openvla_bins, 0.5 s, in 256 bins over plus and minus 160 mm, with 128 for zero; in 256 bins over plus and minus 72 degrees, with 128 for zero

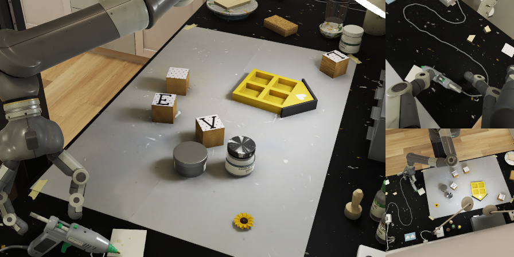R -257 152 862, 20 98 8, -93 21 -29, 70, tips 0 -48 176, 30 125 157, 0 45 178, -30 125 157. Base. Camera 782, 2 -79 -61

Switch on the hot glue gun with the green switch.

124 142 136 128 128 128 117 128 128 128 128 128 128 128 128 128 128 128 128 128 128 128
